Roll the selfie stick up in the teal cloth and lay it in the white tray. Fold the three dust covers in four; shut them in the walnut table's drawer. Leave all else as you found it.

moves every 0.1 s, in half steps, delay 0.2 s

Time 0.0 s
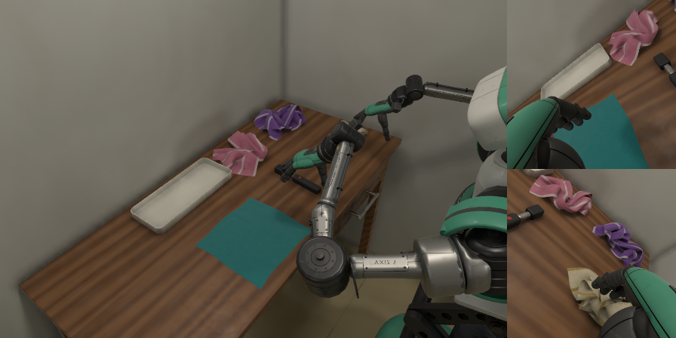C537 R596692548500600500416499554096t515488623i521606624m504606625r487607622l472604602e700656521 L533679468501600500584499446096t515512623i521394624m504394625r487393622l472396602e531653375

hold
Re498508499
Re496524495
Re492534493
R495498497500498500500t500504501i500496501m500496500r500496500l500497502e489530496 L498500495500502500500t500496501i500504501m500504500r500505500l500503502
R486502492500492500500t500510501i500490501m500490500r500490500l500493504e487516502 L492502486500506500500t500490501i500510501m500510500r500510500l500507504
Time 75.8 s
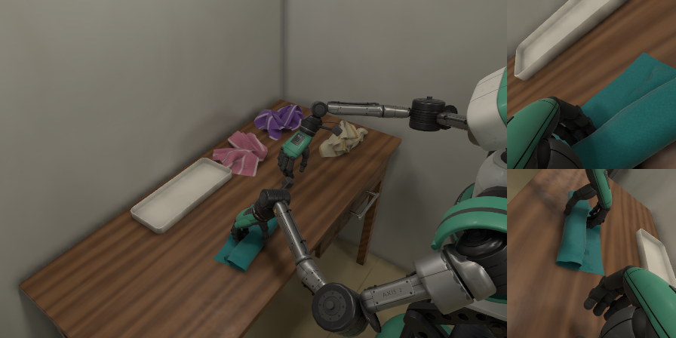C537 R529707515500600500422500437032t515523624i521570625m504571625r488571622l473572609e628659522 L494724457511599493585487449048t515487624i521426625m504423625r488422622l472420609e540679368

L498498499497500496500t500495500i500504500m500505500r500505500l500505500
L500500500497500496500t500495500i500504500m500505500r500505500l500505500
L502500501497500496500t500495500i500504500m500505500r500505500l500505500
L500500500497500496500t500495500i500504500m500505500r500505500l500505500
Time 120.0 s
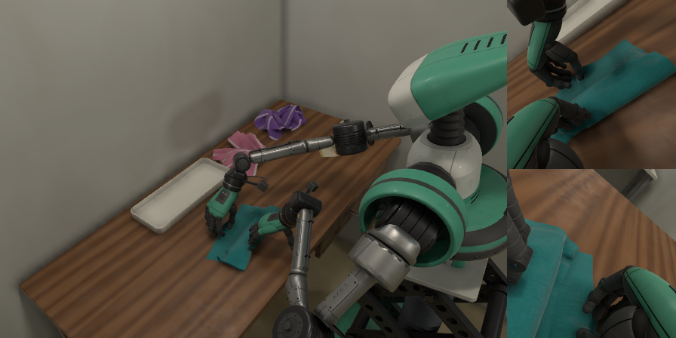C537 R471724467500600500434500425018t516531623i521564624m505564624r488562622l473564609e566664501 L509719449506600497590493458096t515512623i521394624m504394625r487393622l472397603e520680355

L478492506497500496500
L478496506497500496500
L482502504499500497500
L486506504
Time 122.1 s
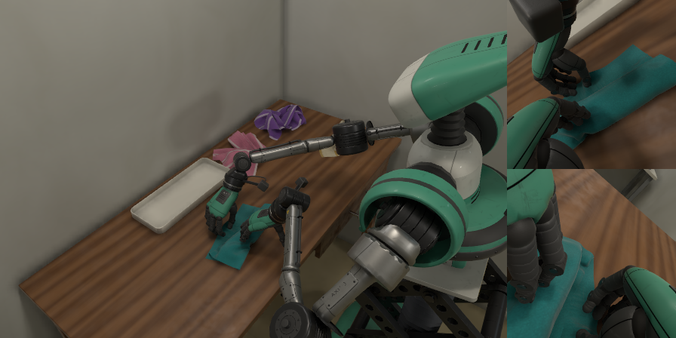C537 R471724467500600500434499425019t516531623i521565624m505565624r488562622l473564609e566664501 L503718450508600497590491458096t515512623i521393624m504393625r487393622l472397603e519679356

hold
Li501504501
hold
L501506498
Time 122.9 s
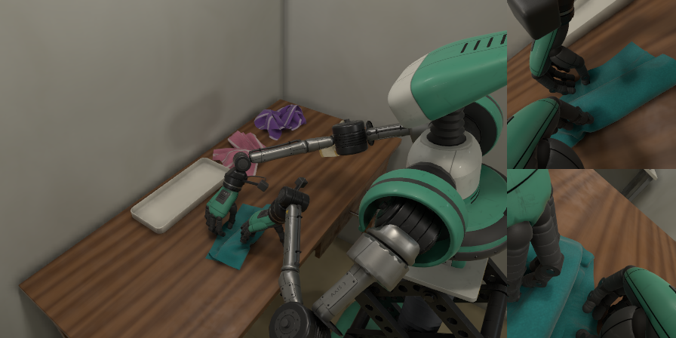C537 R471724467500600500434500425019t516530623i521565624m505565624r488562622l473564609e566664501 L504719450510599496590489458096t515512623i522402627m504393625r487393622l472397603e519679357

L505504498
L505504498499500497500
L505504498497500496500
L504502497497500496500
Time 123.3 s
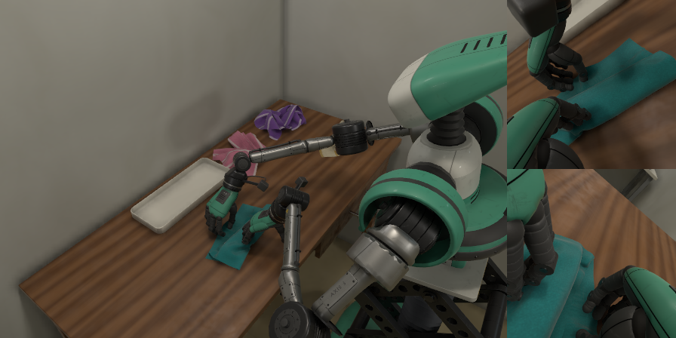C537 R471724467500600500434500425019t516530623i521565624m505565624r488562622l473564609e566664501 L505719450512599494590487458096t515512623i521395624m504393625r487393622l472397603e519680357

L504502497
L504502497499500497500
L505504498497500496500
L505504498497500496500
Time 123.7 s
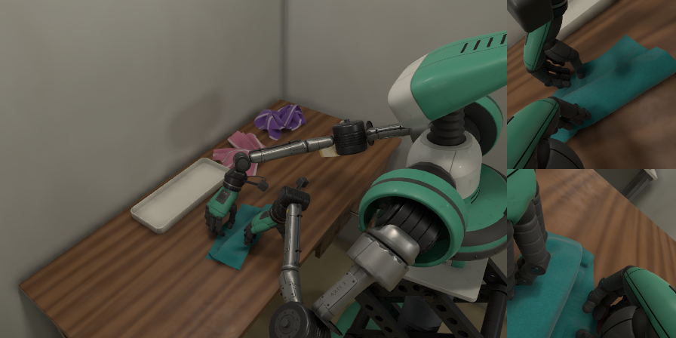C537 R471724467500600500434500425019t516530623i521565624m505565624r488562622l473564609e566664501 L506719449514599493589484458096t515512623i521395624m504393625r487393622l472397603e519680357

L504504497
L504502497499500497500
L505502498497500496500
L505504498497500496500
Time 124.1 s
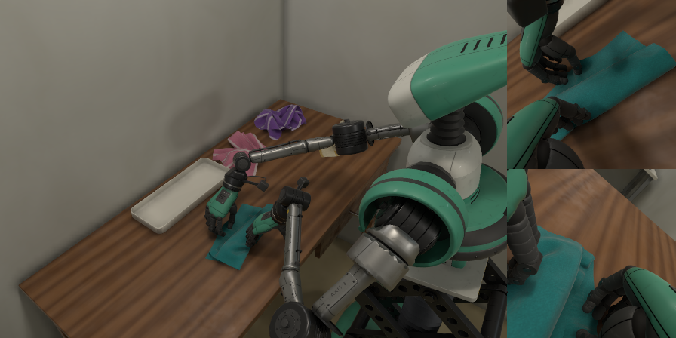C537 R471724467500600500434500425019t516530623i521565624m505565624r488562622l473564609e566664501 L508720448516598492589482458096t515512623i521395624m504393625r487393622l472397603e519680357

L504504497499500497500
L504504497499500497500
L505502498499500497500
L505502498497500496500
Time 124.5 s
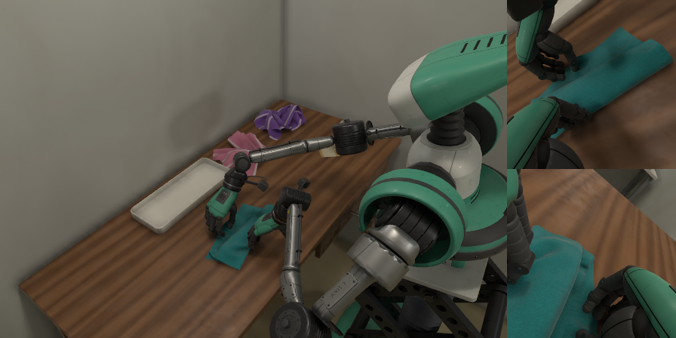C537 R471724467500600500434500425019t516530623i521565624m505565624r488562622l473564609e566664501 L509720448518598491589480459096t515512623i521395624m504393625r487393622l472397603e519680357

L505504498
L505504498499500497500
L505502496499500497500
L501502498499500497500
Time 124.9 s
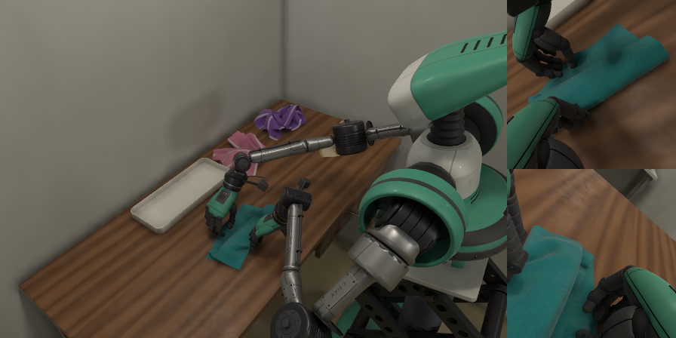C537 R471724467500600500434500425019t516530623i521565624m505565624r488562622l473564609e566664501 L511721447520597490588477459096t515512623i521395624m504393625r487393622l472397603e519680357

L500502500
hold
hold
hold
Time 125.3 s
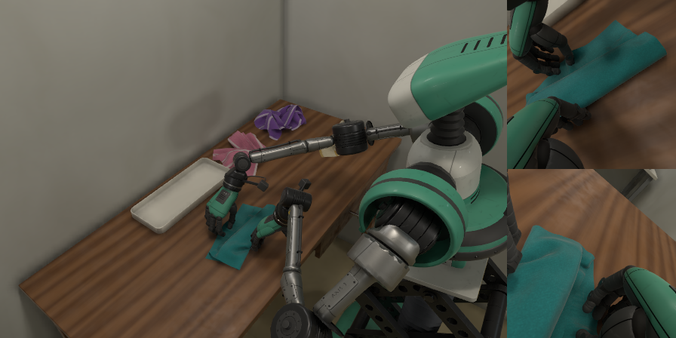C537 R471724467500600500434500425019t516530623i521565624m505565624r488562622l473564609e566664501 L512721446522597489588476459096t515512623i521395624m504393625r487393622l472397603e519680357

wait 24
L498492499t500496501i500501500m500501500r500502500l500501501
L498482499t500487502i500506501m500507500r500507500l500506503
L498472499t500483501i500511501m500512500r500512500l500509505
L497466496t500486500i500514500m500512500r500511500
L497462494500502500500t500489500i500512500m500512500r500511500l500507503
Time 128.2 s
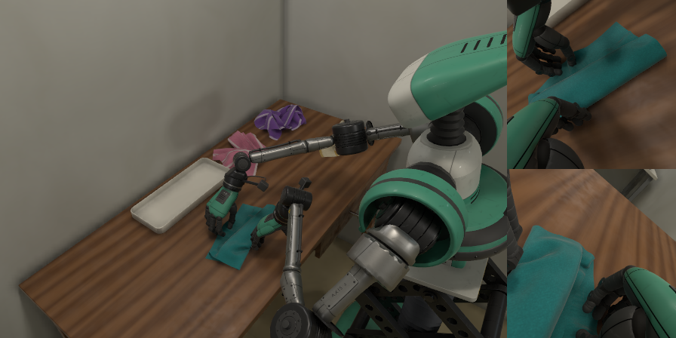C537 R471724467500600500434500425019t516530623i521565624m505565624r488562622l473564609e566664501 L512719446522597489588476459096t515507624i521397625m504395625r487396622l472399604e519680357

L493462492500504500500t500488500i500511500m500512500r500511500l500509502
L487468486502510501500t500485500i500513500m500512500r500511500l500512501
L481476478502518501500t500494500i500512500m500512500r500511500l500511500
L475486467503524502500t500497500i500510500m500512500r500512500
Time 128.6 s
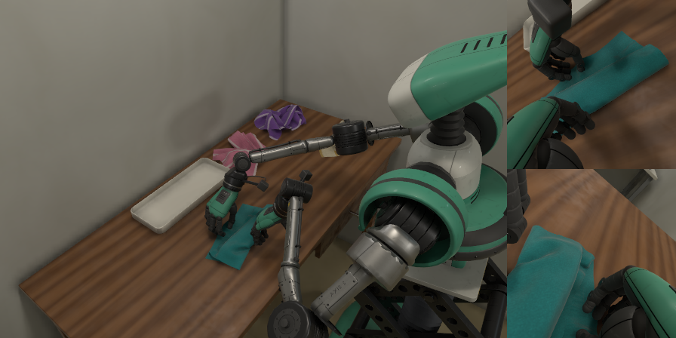C537 R471724467500600500434500425019t516530623i521565624m505565624r488562622l473564609e566664501 L511711445521597489587476458063t515490624i521413625m504412625r487411622l472410609e517677356

L470492463504528505500t500498500i500505500m500505500r500505500l500501499
L467492461504532505500i500503500m500504500r500506500l500504500
L466492463505532503500t500497500m500502500
L466492463507532504500i500502500
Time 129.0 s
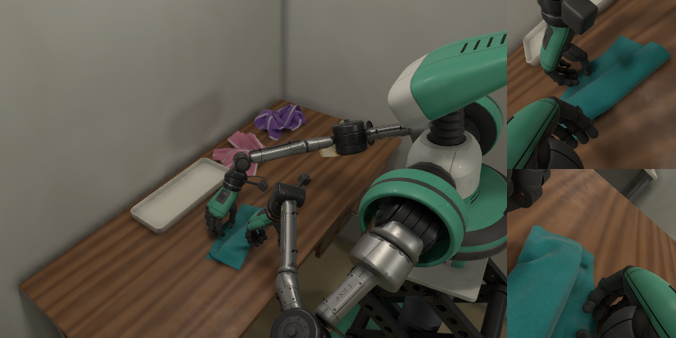C537 R471724467500600500434500425019t516530623i521565624m505565624r488562622l473564609e566664501 L506708438517598488580479443041t515482624i521427625m504426625r487424622l472421609e519667345

L467492461506532506500t500491498i500506499m500503499
L467492461504532505500t500498500i500501500m500501500
L467494461505532503500t500501500i500498500
L466494463507530504500m500499501
